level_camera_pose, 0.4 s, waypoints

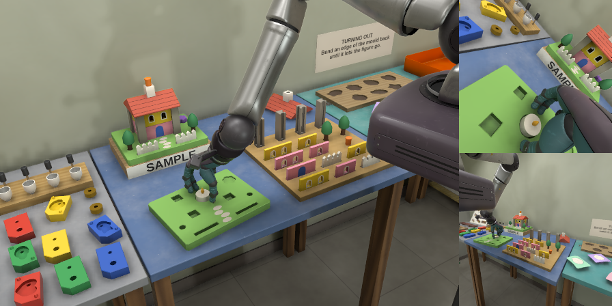R -96 650 874, 0 100 0, -73 0 68, 53, tips 15 13 125, 24 82 126, 6 80 125, -10 40 65, -22 39 58. Base. Camera 671, -2 52 85, 100 4 0
R476663468500600500427500568053t500500500i500500500m500500500r500500500l500500500 B500500500

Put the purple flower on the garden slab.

R476655469500600500427500568052t500501500i500498500m500501500r500500501l500500501
